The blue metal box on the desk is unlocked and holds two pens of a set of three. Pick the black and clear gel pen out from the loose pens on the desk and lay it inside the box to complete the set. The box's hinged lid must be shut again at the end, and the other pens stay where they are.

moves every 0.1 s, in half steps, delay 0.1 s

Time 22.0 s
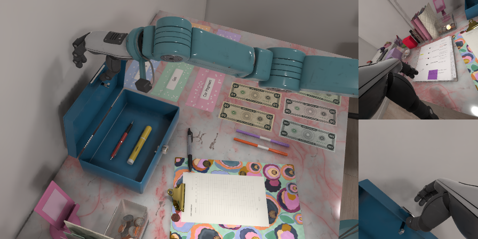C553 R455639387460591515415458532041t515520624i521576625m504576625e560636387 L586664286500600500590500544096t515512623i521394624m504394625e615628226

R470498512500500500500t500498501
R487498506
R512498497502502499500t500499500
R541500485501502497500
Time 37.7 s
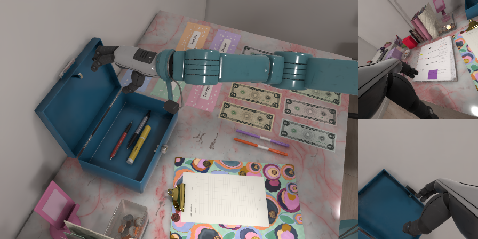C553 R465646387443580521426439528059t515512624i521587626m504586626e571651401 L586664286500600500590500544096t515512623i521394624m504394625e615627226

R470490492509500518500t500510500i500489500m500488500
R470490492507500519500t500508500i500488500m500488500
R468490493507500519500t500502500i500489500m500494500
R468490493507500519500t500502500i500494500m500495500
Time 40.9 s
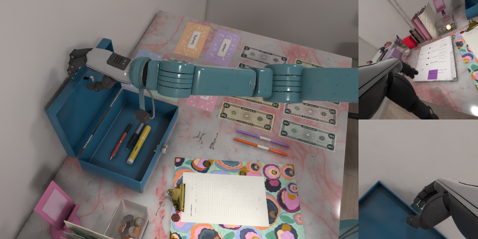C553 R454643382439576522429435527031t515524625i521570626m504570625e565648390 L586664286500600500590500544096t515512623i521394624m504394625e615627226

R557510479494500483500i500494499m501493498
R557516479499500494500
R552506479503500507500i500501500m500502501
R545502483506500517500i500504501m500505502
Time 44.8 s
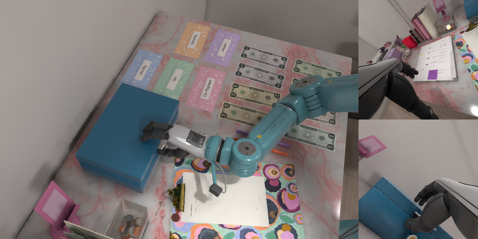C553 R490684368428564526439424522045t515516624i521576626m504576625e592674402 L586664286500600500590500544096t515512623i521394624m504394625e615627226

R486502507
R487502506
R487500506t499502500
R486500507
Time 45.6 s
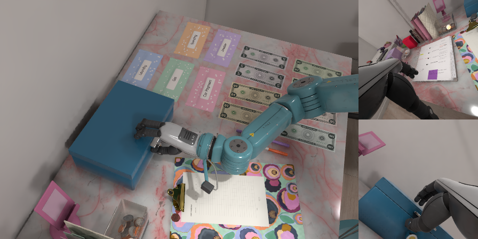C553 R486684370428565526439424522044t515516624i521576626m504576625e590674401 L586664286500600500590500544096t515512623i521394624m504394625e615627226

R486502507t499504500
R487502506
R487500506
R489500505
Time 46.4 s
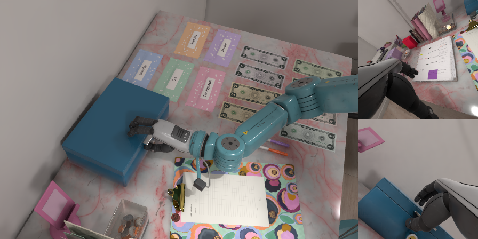C553 R482684371428564526439424522043t515518625i521576626m504576625e588673400 L586664286500600500590500544096t515512623i521394624m504394625e615627226

R502500499t500501499i500502500m500502500
R513498496t500494500i500508500m500508500
R530494488t500486500i500513500m500513500
R541486485499500498500t500481500i500517500m500516500e512498516
R545472483497500495500t500480500i500517500m500517500
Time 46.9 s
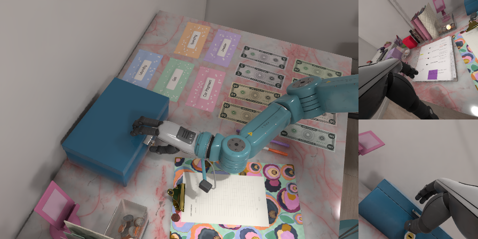C553 R487682369428565526439424522067t515506625i521588626m504588626e591673402 L586664286500600500590500544096t515512623i521394624m504394625e615628226

R541450485497500490500t501482499i500516499m500518500
R538432486496500487500t501488498i500511498
R533416486495500485500
R530412488495500485500e469472499
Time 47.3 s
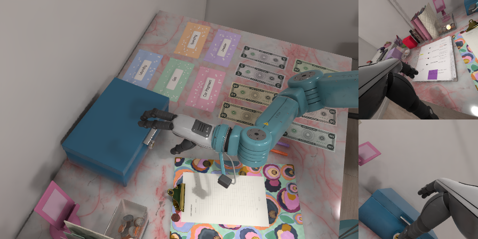C553 R496669366434571524433430524096t515489623i521605624m504606626e589670404 L586664286500600500590500544096t515512623i521394624m504394625e615628226

R526414490496500487500e464470495
R521422492496500487500e464474489
R517438494496500491500e469480486
R511456495497502495500e477486489
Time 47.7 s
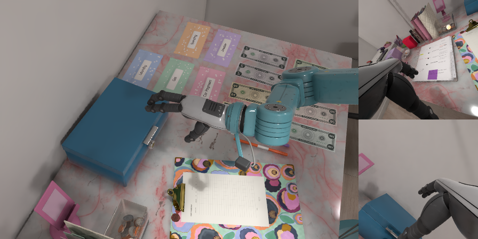C553 R501653364441578522427437526096t516488623i521605624m504606626e582665403 L586664286500600500590500544096t515512623i521394624m504394625e615628226

R505478497
R502492499499500498500
R500500500
hold
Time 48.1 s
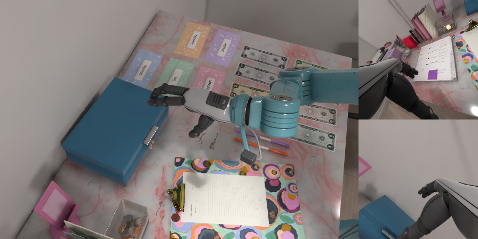C553 R502650364442579521426438527096t516488623i521605624m504606626e581664402 L586664286500600500590500544096t515512623i521394624m504394625e615627226

hold
hold
hold
hold
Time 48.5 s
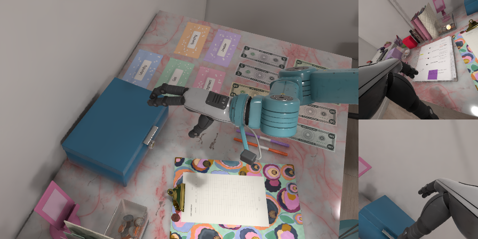C553 R502650364442579521426438527096t516488623i521605624m504606626e581664402 L586664286500600500590500544096t515512623i521394624m504394625e615628226

hold
hold
hold
hold
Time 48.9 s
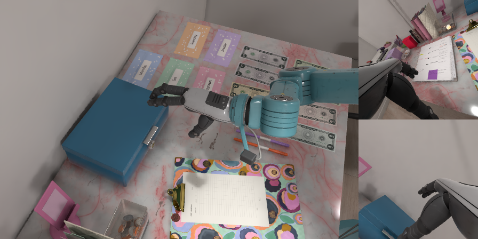C553 R502650364442579521426438527096t516488623i521605624m504606626e581664402 L586664286500600500590500544096t515512623i521394624m504394625e615628226

done
